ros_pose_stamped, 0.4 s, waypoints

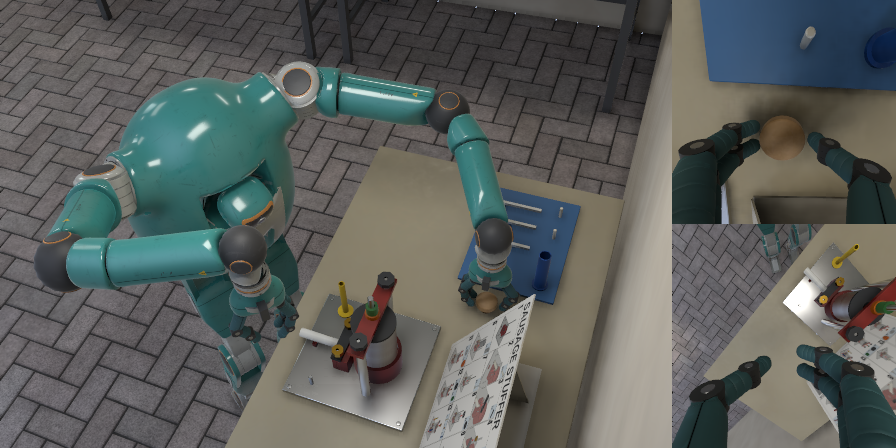R 490 -153 351, -1 0 -100, 26 96 0, 27, tips 0 -22 145, 12 22 147, -12 21 147. L 551 332 31, -1 1 -100, 87 50 0, 51, tips 0 35 146, 12 -34 147, -12 -34 147. Base. Camera 1176 -390 1463, -55 32 -77, 60 79 -10
right_pose: {position: {x: 0.4904, y: -0.1532, z: 0.3510}, orientation: {x: -0.134, y: -0.991, z: 0.001, w: 0.007}}
right_gripper: {position: 0.0269}
right_thumb: {thumb_x: 0.0000, thumb_y: -0.0224, thumb_z: 0.1453}
right_index: {index_x: 0.0115, index_y: 0.0217, index_z: 0.1469}
right_middle: {middle_x: -0.0115, middle_y: 0.0215, middle_z: 0.1470}
left_pose: {position: {x: 0.5507, y: 0.3319, z: 0.0311}, orientation: {x: -0.500, y: -0.866, z: -0.002, w: 0.005}}
left_gripper: {position: 0.0515}
left_thumb: {thumb_x: 0.0000, thumb_y: 0.0347, thumb_z: 0.1459}
left_index: {index_x: 0.0115, index_y: -0.0340, index_z: 0.1469}
left_middle: {middle_x: -0.0115, middle_y: -0.0337, middle_z: 0.1470}
base: {forward: 0.0000, left: 0.0000, turn_left: 0.000}

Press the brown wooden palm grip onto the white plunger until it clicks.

right_pose: {position: {x: 0.4903, y: -0.1532, z: 0.3511}, orientation: {x: -0.134, y: -0.991, z: 0.001, w: 0.007}}
right_gripper: {position: 0.0273}
right_thumb: {thumb_x: 0.0000, thumb_y: -0.0227, thumb_z: 0.1454}
right_index: {index_x: 0.0115, index_y: 0.0214, index_z: 0.1470}
right_middle: {middle_x: -0.0115, middle_y: 0.0221, middle_z: 0.1473}
left_pose: {position: {x: 0.5508, y: 0.3317, z: 0.0306}, orientation: {x: -0.500, y: -0.866, z: -0.003, w: 0.003}}
left_gripper: {position: 0.0266}
left_thumb: {thumb_x: 0.0000, thumb_y: 0.0250, thumb_z: 0.1459}
left_index: {index_x: 0.0115, index_y: -0.0245, index_z: 0.1469}
left_middle: {middle_x: -0.0115, middle_y: -0.0241, middle_z: 0.1470}
